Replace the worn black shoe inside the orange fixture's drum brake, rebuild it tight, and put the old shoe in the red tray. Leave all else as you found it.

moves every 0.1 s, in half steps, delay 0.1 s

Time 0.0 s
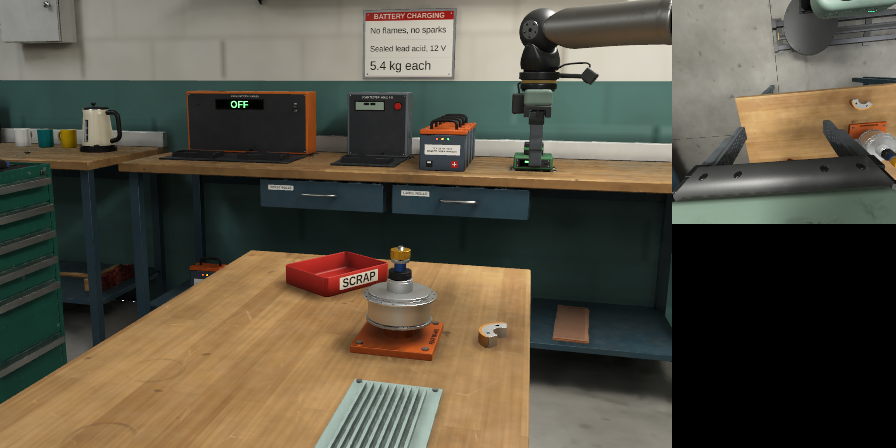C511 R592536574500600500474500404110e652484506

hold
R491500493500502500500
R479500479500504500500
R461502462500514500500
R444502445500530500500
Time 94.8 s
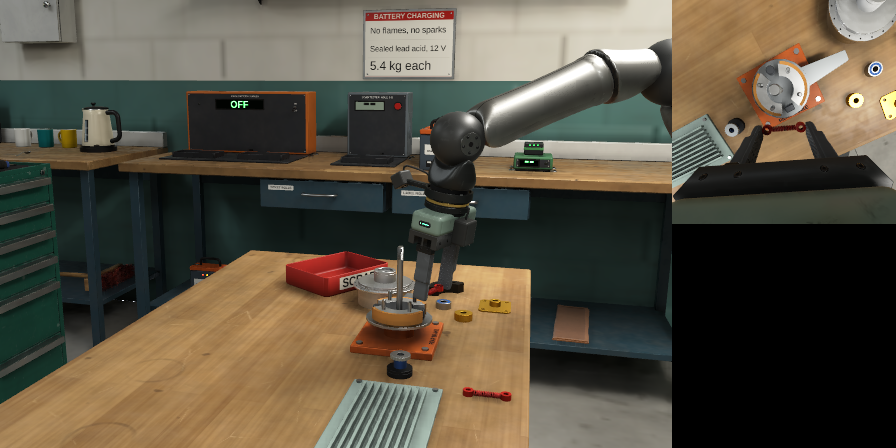C511 R537577503489599508561500579061e627497524

R475506529500464500500
R485516516
R497520506500496500500
R500512498
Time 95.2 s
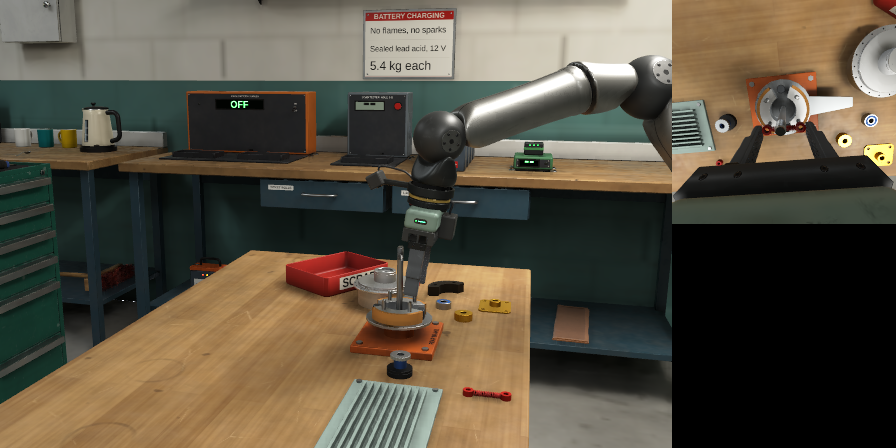C511 R531578510487599503528500596061e624502532

hold
hold
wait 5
R500502500
hold
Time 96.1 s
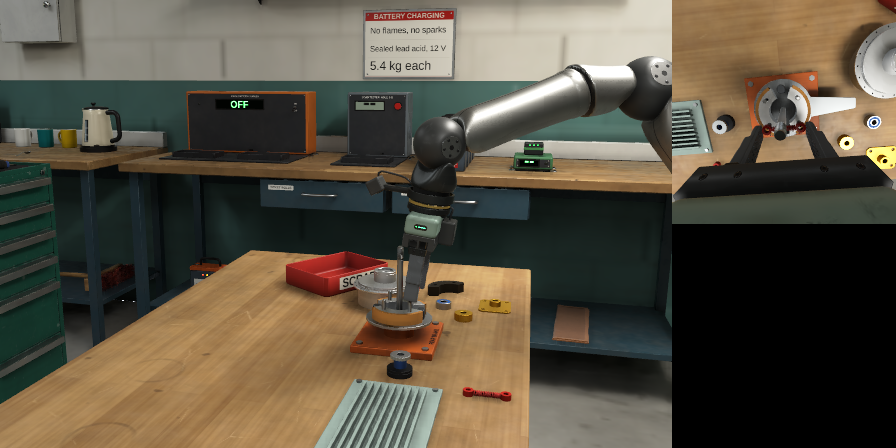C511 R531580510487599503527500596061e623502532

R500504500
R500506500
R500508500
R500508500
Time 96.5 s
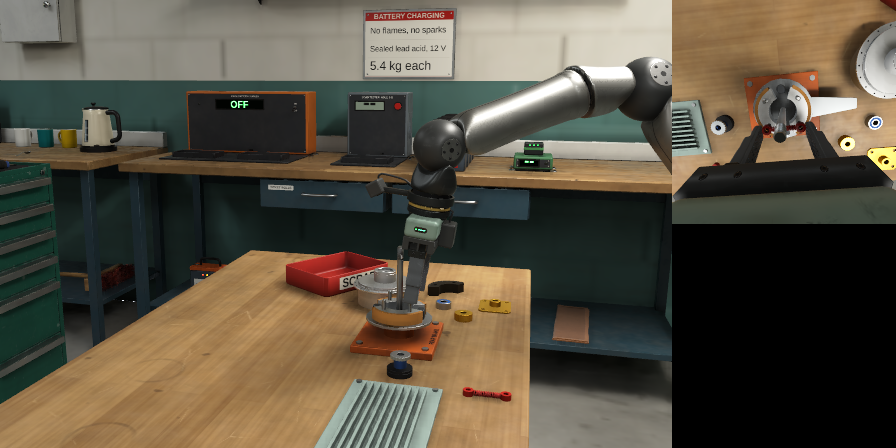C511 R531581510487599503527500596061e623502532

R500510500
R500510500
R500510500
R500510500
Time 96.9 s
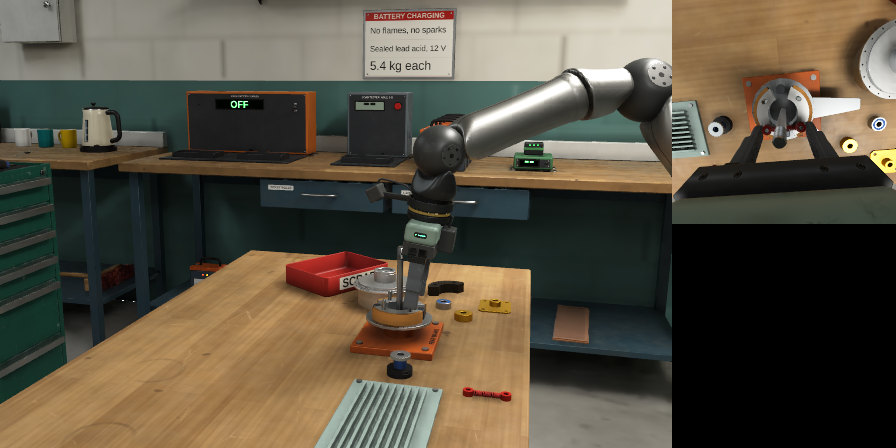C511 R531583510487599503527500596061e623503533

R500510500
hold
R500502500
hold
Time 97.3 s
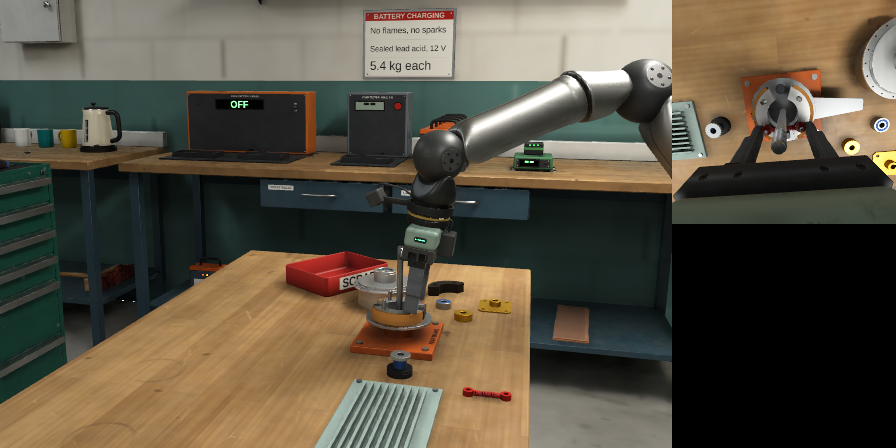C511 R531584510487599503527500596061e622503533

hold
R500502500500500500513
hold
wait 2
R500490500
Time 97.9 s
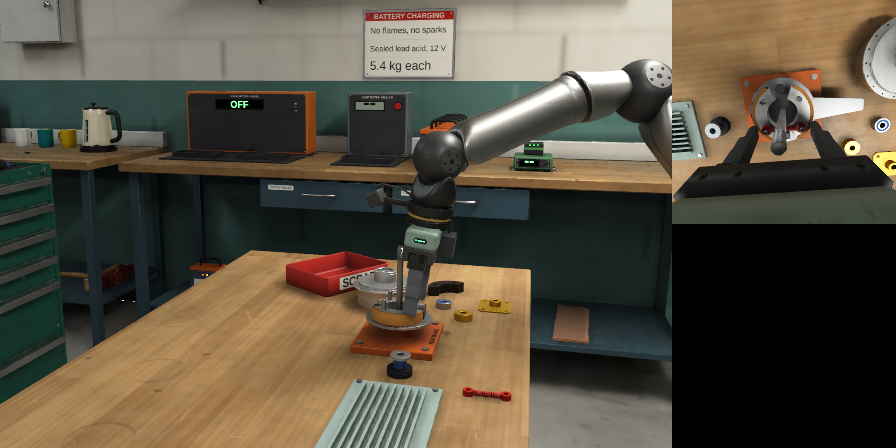C511 R531585510487599503527500596074e622503533

R500472500
R503466490500502500500
R510470471500508500500
R520482448500528500500
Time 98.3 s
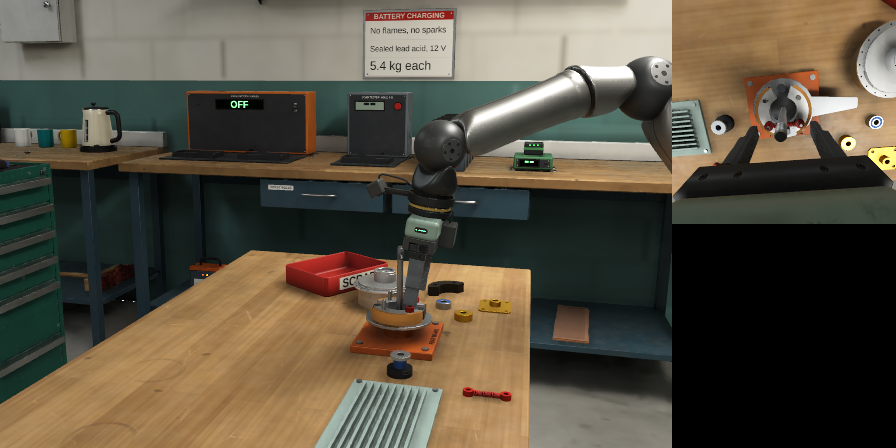C511 R531581510487599504527500596074e624502532

R530498424500554500500
R533510416500572500500
R531514420500582500500
R529518430500588500500
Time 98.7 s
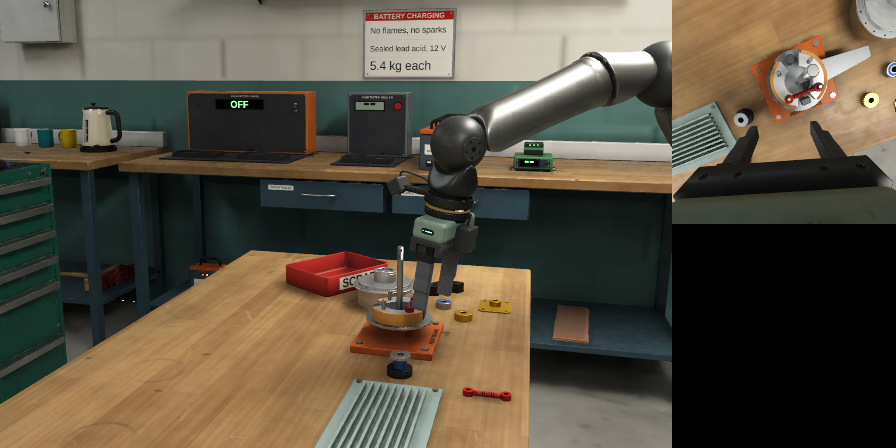C511 R537579494489599508561500580074e625496520

R529520432500588500500
R529524432500588500500
R529528428500588500500
R530534426500578498500e471510465
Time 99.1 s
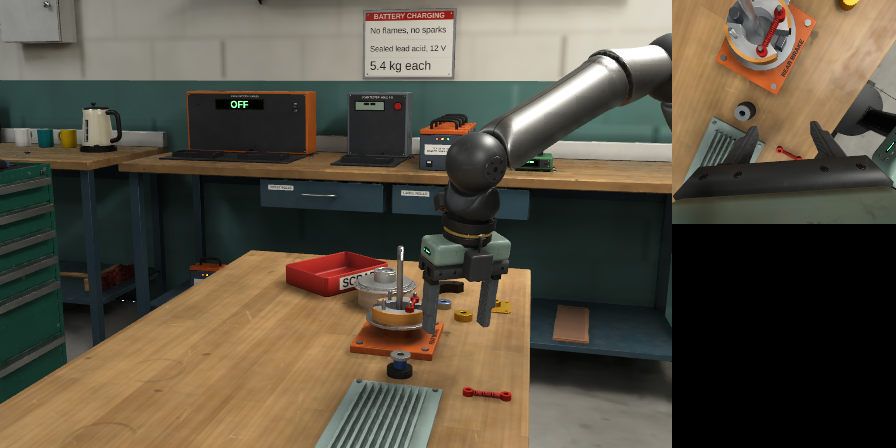C511 R543583479496599513597500524074e622494508

R529540428500562500500e470514471
R523540443500542500500
R513534466500522500500
R504522484
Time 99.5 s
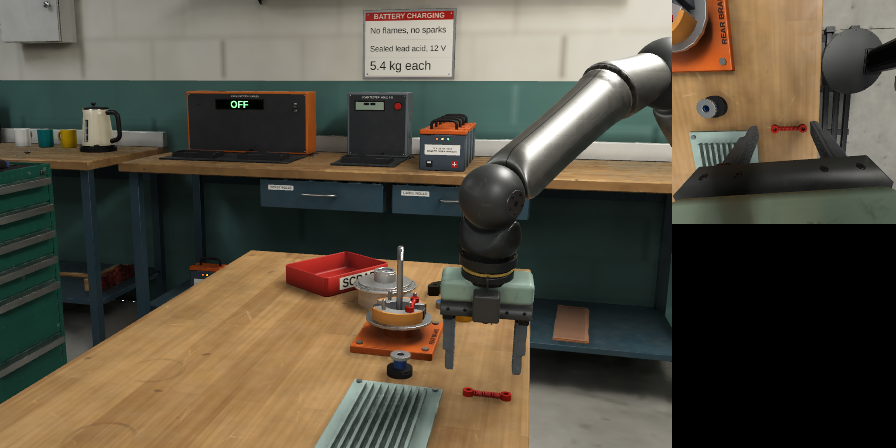C511 R549591463503599514597500477074e616497501

hold
R500502500498500500500
hold
hold
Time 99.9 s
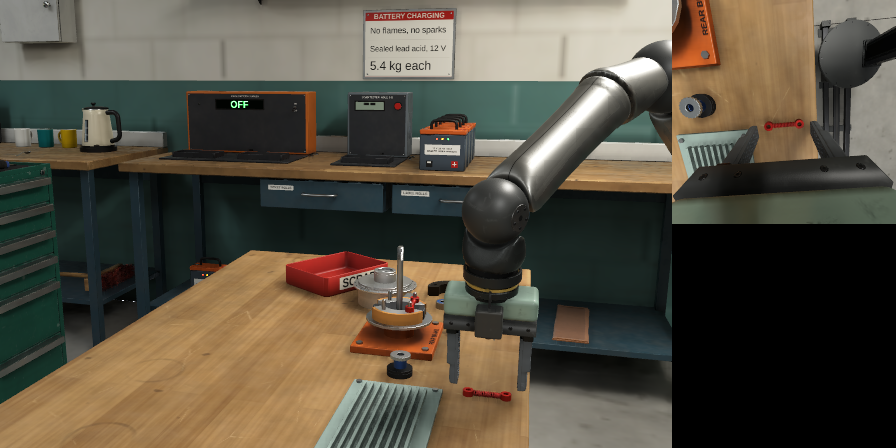C511 R549594461504599514596500474074e614497500

hold
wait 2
R500510500
R500520500
R500520500
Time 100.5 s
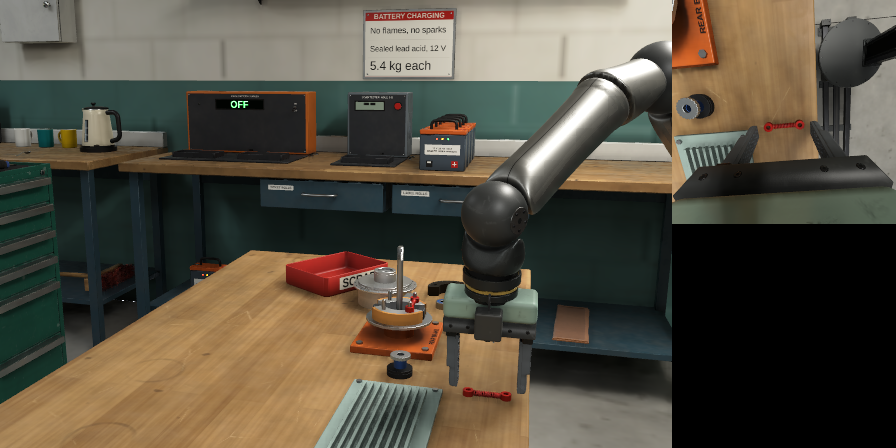C511 R549596461504599513596500474074e614498500

R502514500
R500508500
hold
hold
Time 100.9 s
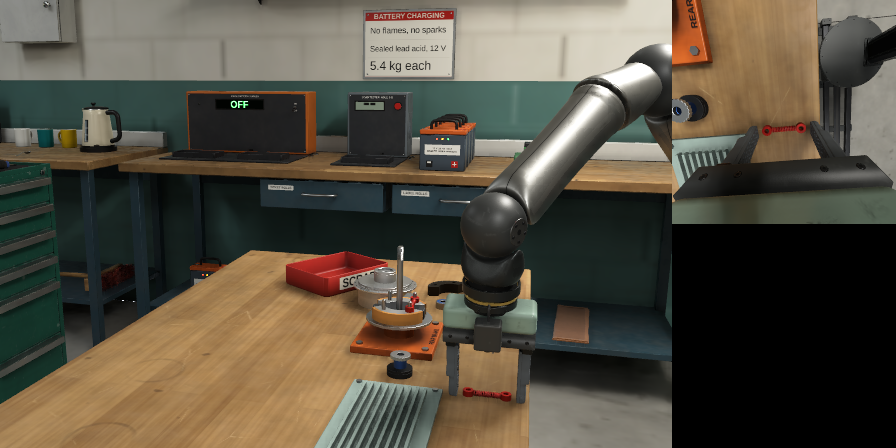C511 R549599461504599513596500474074e613499500

R500500498500500500460
R500500500500500500460
R500500500500500500460
R500500500500500500490
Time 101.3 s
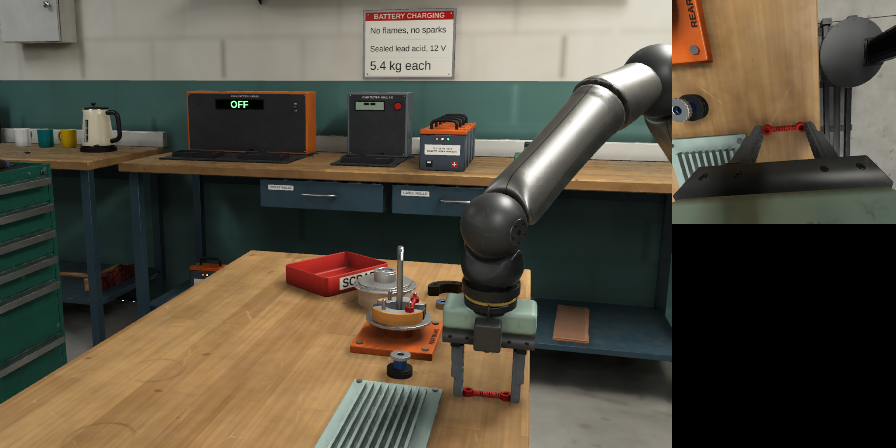C511 R549599461504599513596500474061e613499500

R500500500500500500490
R500500500500500500490
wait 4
R500490500
R500478502
R494456511500506500500
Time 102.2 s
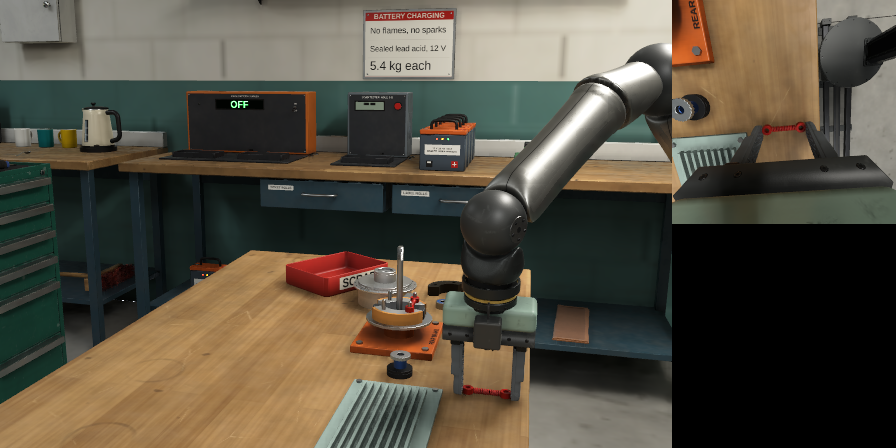C511 R549597461504599513596500474061e613498500

R488436523500514500500
R480426537500528500500
R472426550500544500500
R467430560500560500500
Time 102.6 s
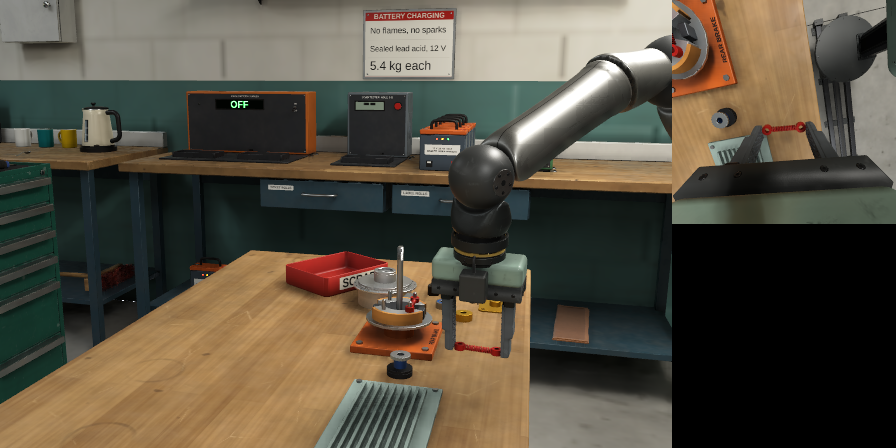C511 R546583468506599512591500458061e618496501

R464434565500570500500
R462440565500576498500
R462444565500578498500
R461448567500578500500
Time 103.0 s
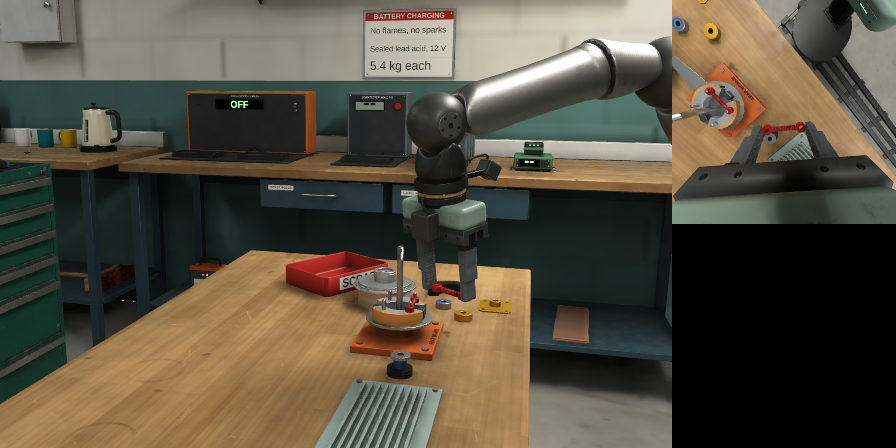C511 R538569482512599507556499417061e617496503

R459452571502578500500
R457456572502574500500
R454462574500566500500
R456472576500554500500
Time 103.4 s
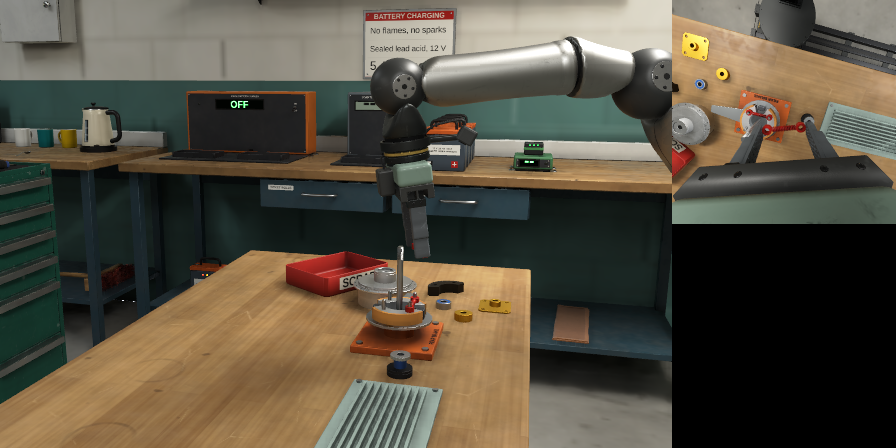C511 R530559496514599501507500400061e612500506

R457486572500540500500
R467510554500524500500
R478534535500512500500
R489560519e495508517
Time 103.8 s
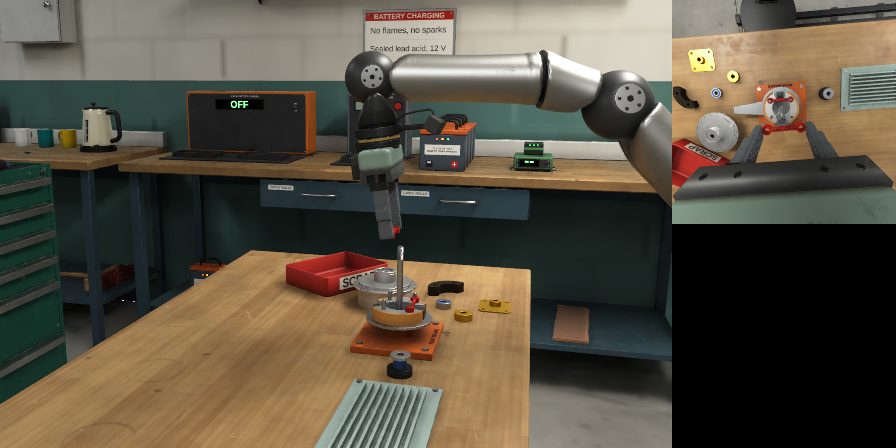C511 R521557512514599496474500403061e603507510

R495576507e504502517
R500574500e502502510
R500562498e501504506
R500546500
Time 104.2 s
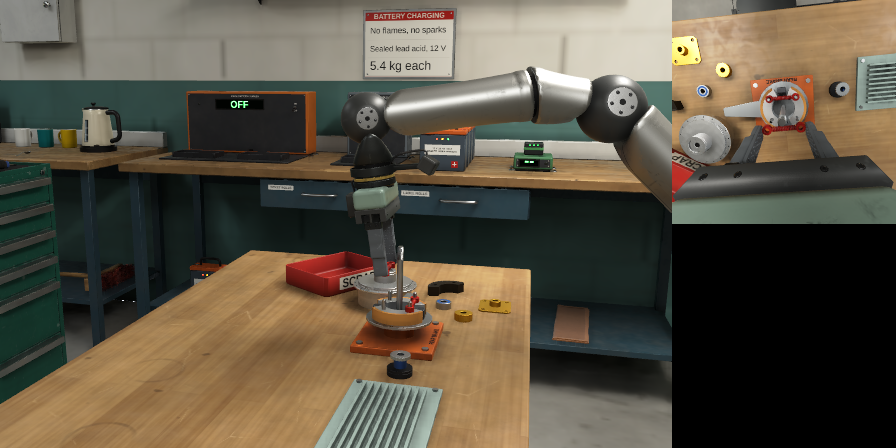C511 R520573513514599496473500404061e602509513

R500534500
R500522500
R500512500
hold
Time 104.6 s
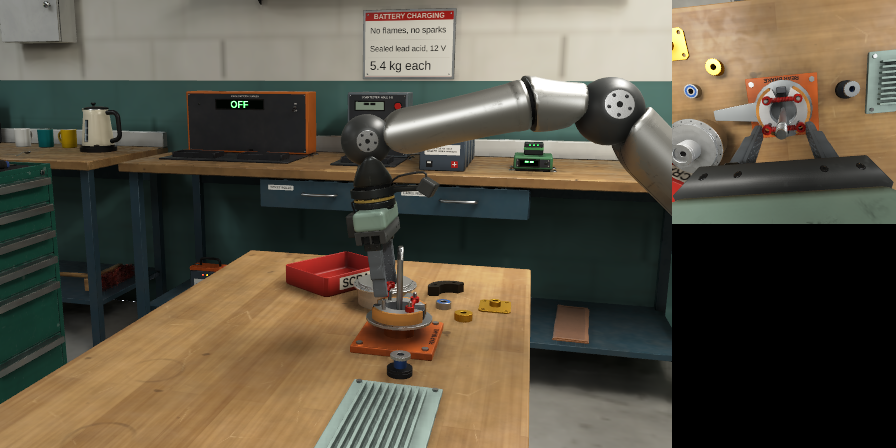C511 R520579513514599496473500404061e602510514

hold
hold
R500500500
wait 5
R500502500
R500504500
R500506500
R500506500
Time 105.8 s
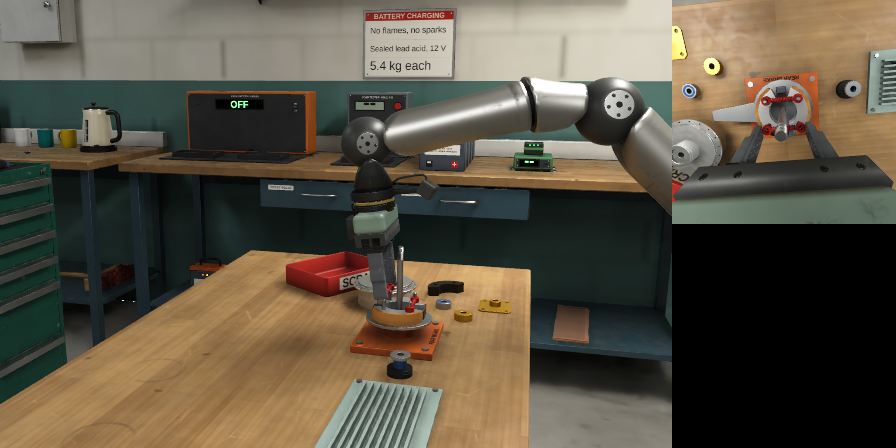C511 R520580513514599496473500404061e602510514

R500508500
R500510500
R500510500
R500510500
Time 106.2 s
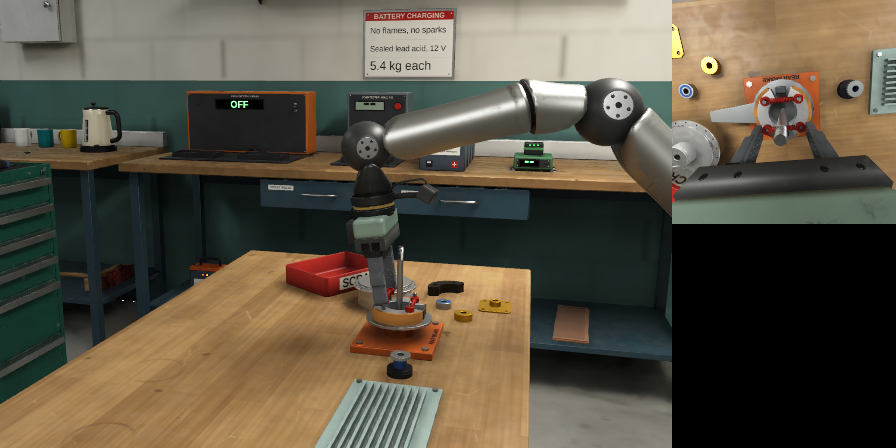C511 R520582513514599496473500404061e601510514

R500510500
R500508500
R500506500
hold
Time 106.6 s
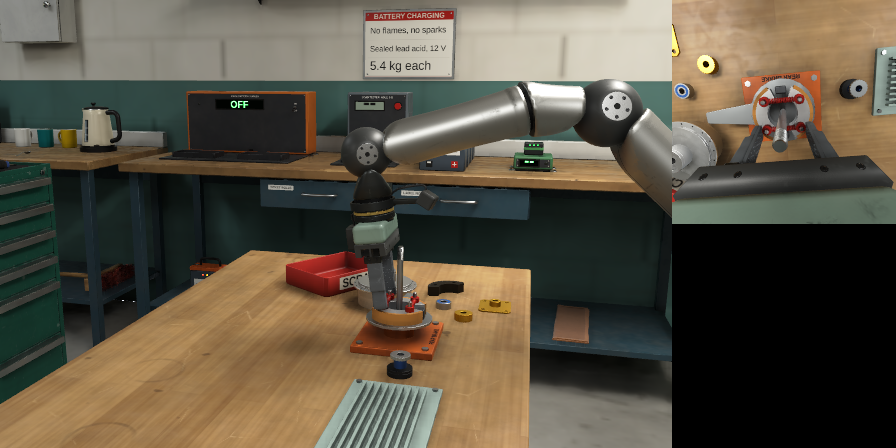C511 R520584513514599496473500404061e601511514

hold
R500500500500500500513
hold
hold
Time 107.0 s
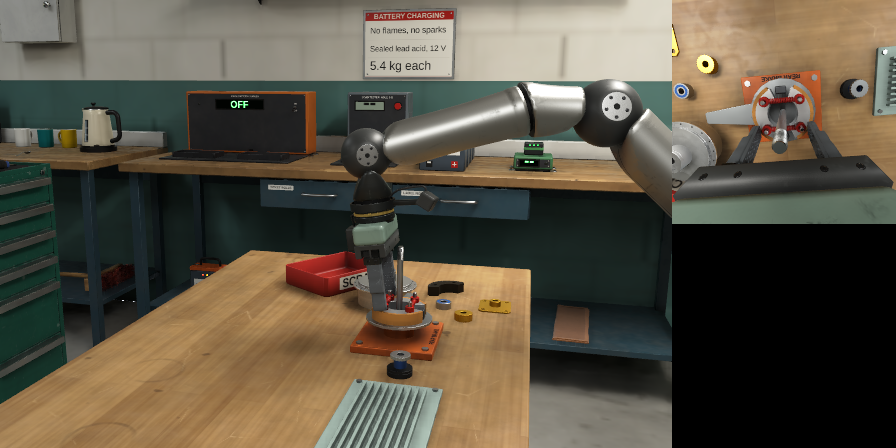C511 R520584513514599496473500404074e601511514

R500500500
R500498500
R500482500
R500462500
R502438500500500502500
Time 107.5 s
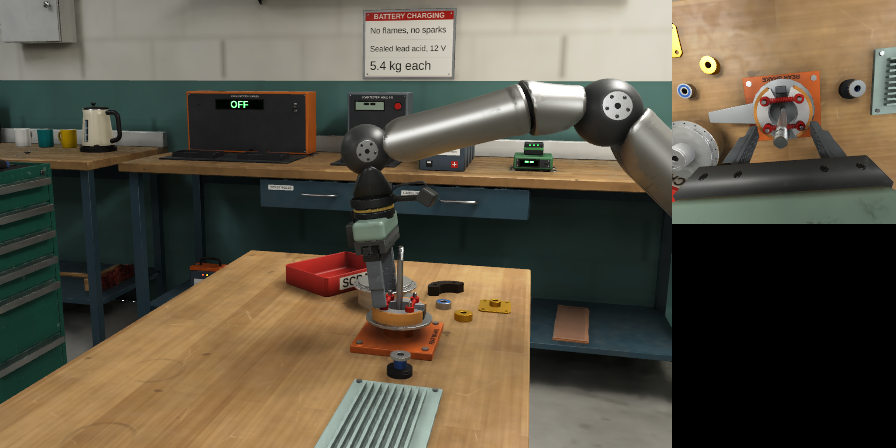C511 R520581513514599496473500404074e601510514

R505418505
R514408512502500502500
R525410520502500502500
R544424531501500504500
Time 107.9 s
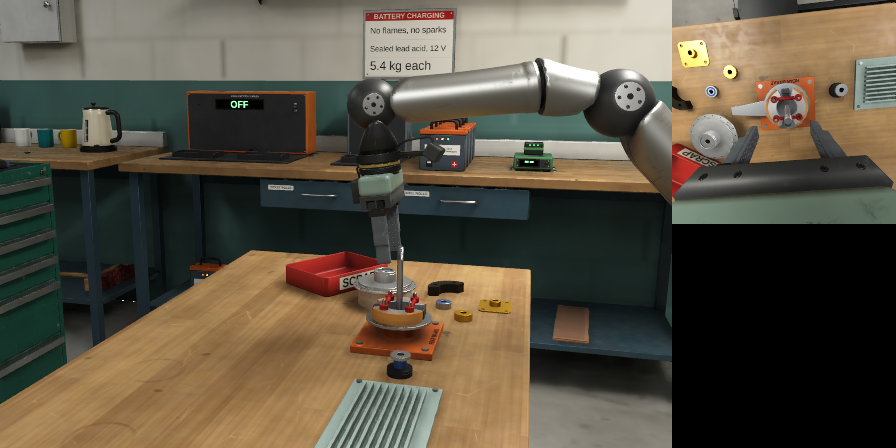C511 R522563515512599497473500404074e605507513

R558448545501500504460
R571480553501500504500
R574508558501500504500
R574530558501500504500
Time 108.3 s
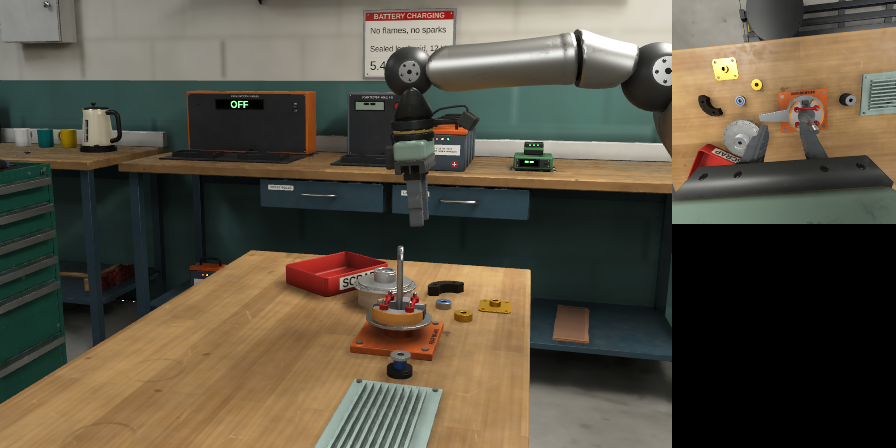C511 R536555525508600498473500404034e618497513

R570544555501500504500
R569552553501500504500
R565556550501500506500
R561562548501500506500
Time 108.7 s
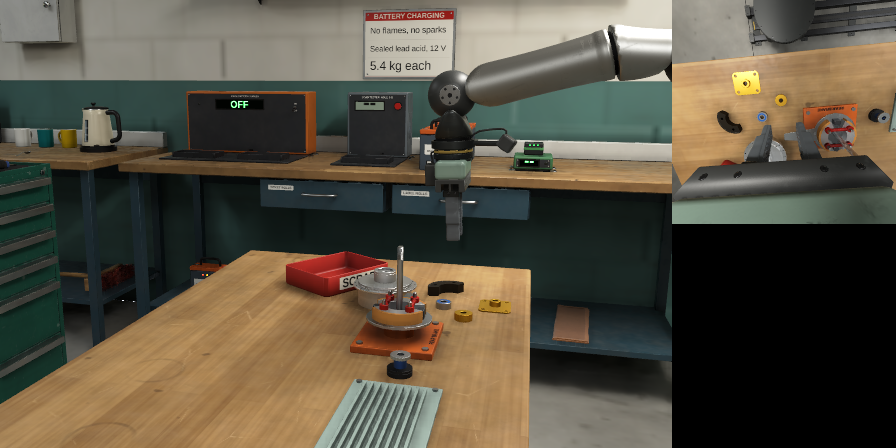C511 R552565537504600498473500404034e633490513

R560566546501500504500
R558570545502500502500
R554570541502500502500
R545566535502500502500
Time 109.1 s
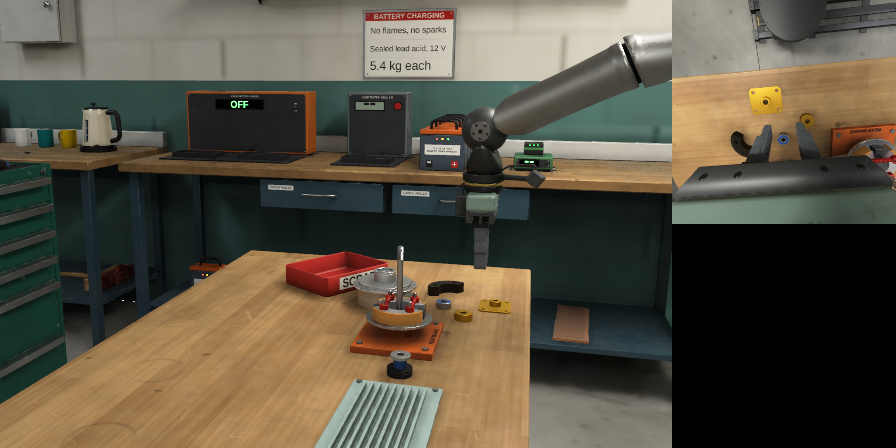C511 R565580547501600499473500404034e640488512

R536560528
R524548518
R513532510e500504516
R503514505
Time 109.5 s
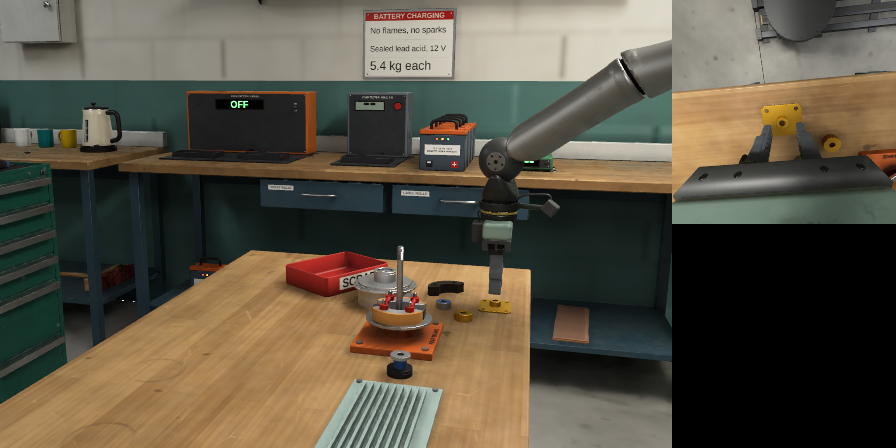C511 R572592552500600500473500404034e641488514

hold
R500500498
hold
hold
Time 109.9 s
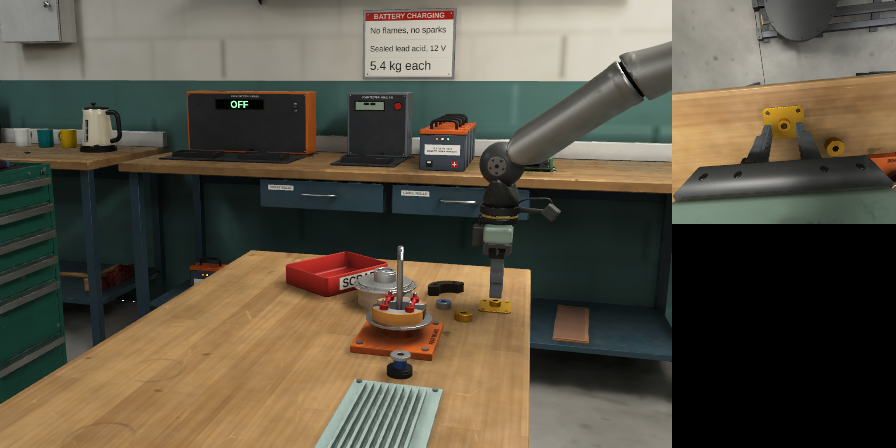C511 R572593553500600500473500404034e641489516

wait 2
R498512500
R498522500
R500524500
R500518500
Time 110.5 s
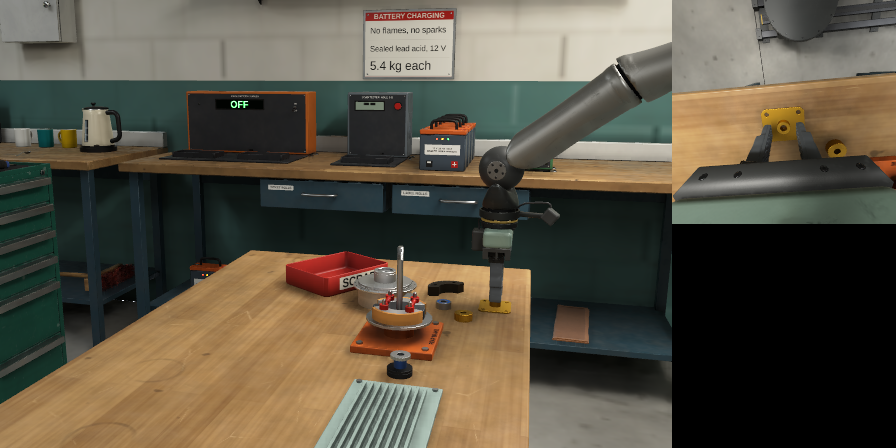C511 R572596552501600500473500404034e640489517

hold
hold
R500500500500500502466
hold
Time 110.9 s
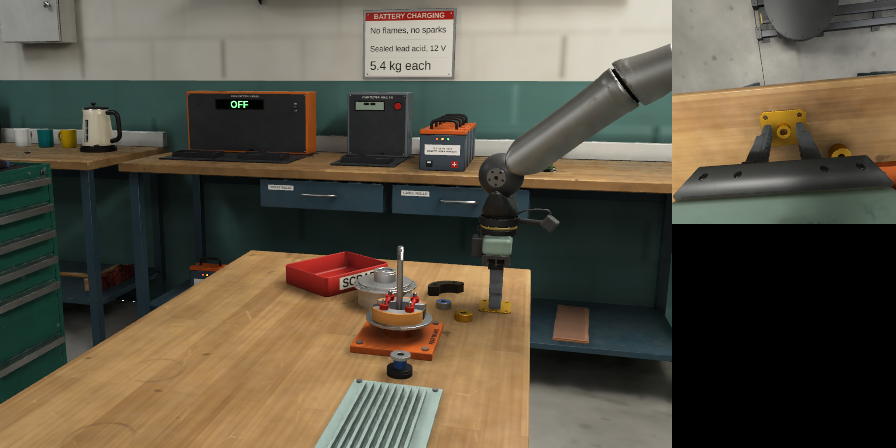C511 R572598552500600500473500404034e639490518

R500500500500500500500
hold
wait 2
R500490500
R498478498
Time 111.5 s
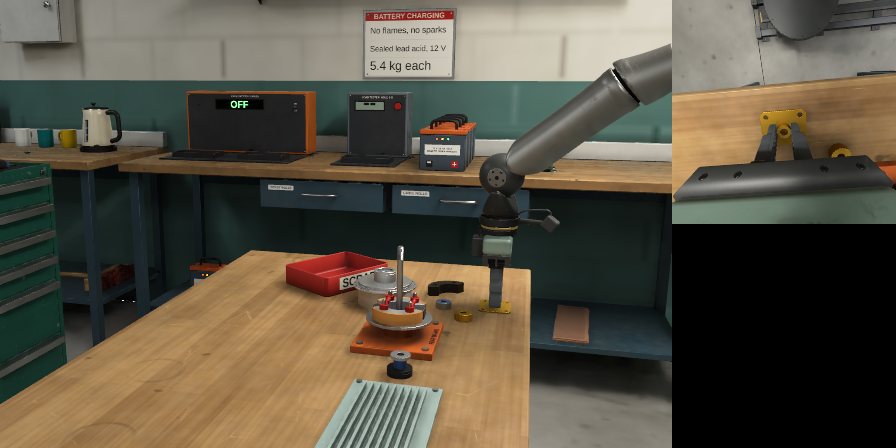C511 R572598553500600500473500404019e640490518

R489456490
R475438478
R461430466
R450432456
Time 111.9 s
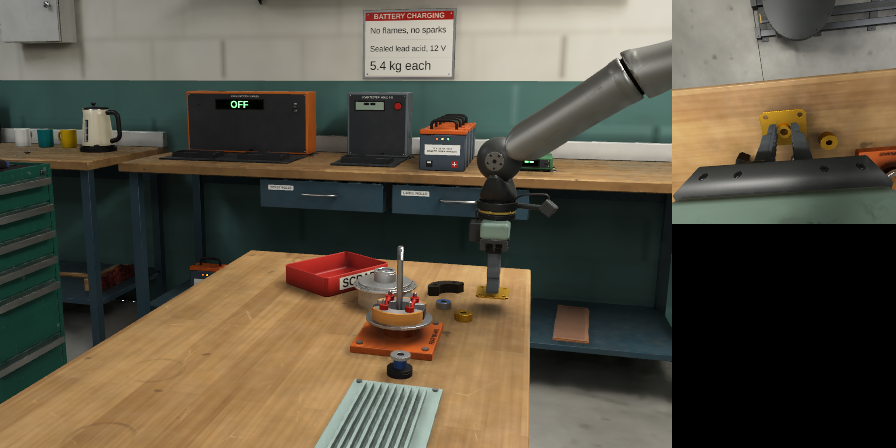C511 R570589550500600500473500404019e641488514

R443436449
R441438448
R439442448
R439444446
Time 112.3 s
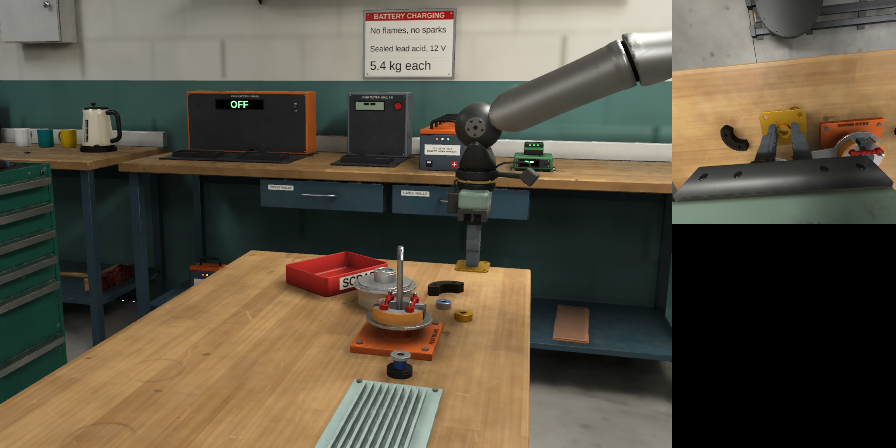C511 R557574540500600500473500404019e639488511

R438448444
R436450444
R434454441
R434458441
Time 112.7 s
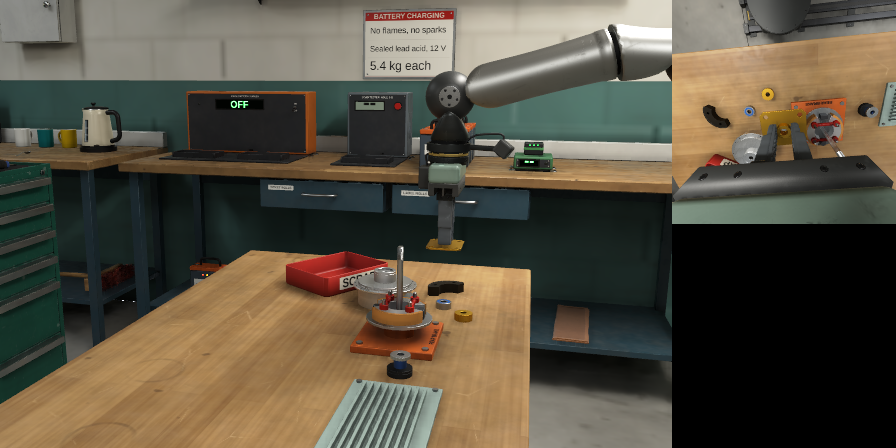C511 R543562527500600500473500404019e631491511

R438466444
R443476449
R455496461
R470514473
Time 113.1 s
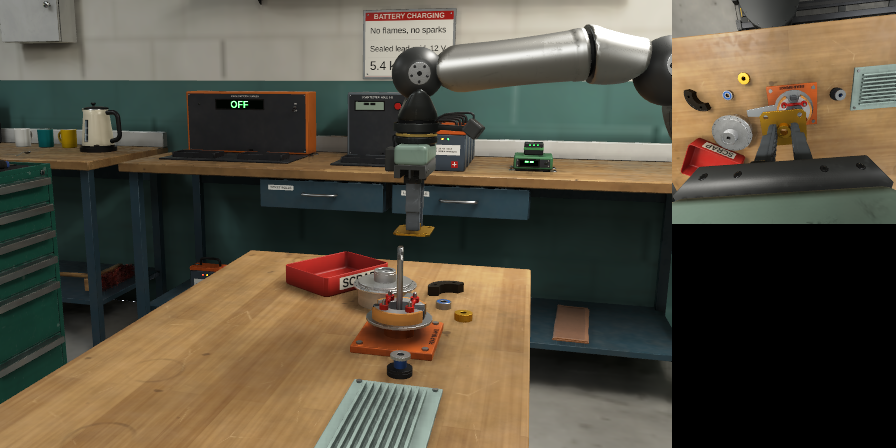C511 R529555515500600500473500404019e620496510

R486522488
R496522497
R502512502
hold
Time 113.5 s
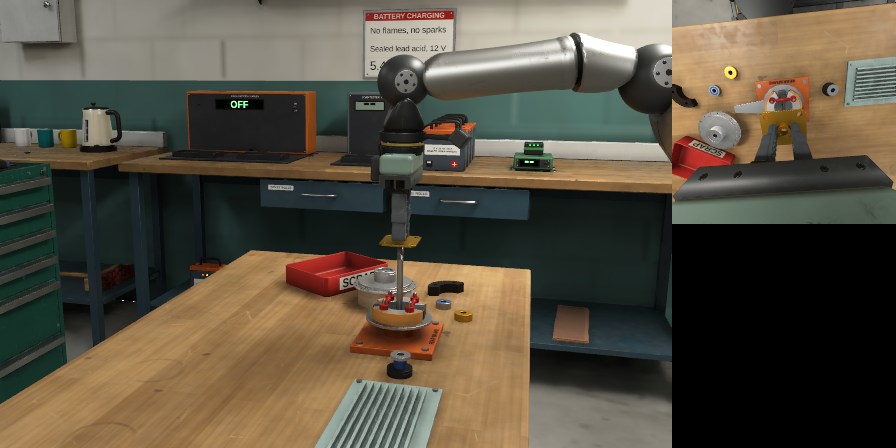C511 R525558511500600500473500404019e616498510

hold
R500500500
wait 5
R500502500
R500504500
